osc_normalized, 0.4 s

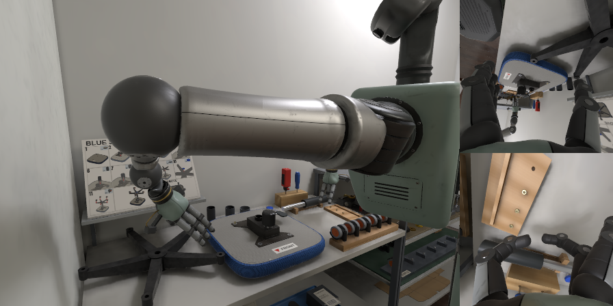R 453 -582 98, -2 0 -100, -13 99 0, 16, tips 0 -17 129, 23 103 129, 0 16 131, -23 102 129. L 523 289 224, 7 -54 -84, 99 13 0, 126, tips 0 76 145, 23 -74 147, 0 -74 147, -23 -74 147. Base. Camera -57 690 568, 69 -70 -17, -71 -70 -2

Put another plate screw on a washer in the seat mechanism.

[-0.103, -0.257, -0.285, 0.004, -0.017, -0.119, 0.75, 0.000, 0.000, 0.000, 0.000, 0.000, 0.000, 0.000, 0.000, 0.000, 0.000, 0.000, 0.000, 0.001, -0.003, 0.001, 0.000, 0.000, 0.000, -1.00, 0.000, 0.000, 0.000, 0.000, 0.000, 0.000, 0.000, 0.000, 0.000, 0.000, 0.000, 0.000, 0.000, 0.000, 0.000]
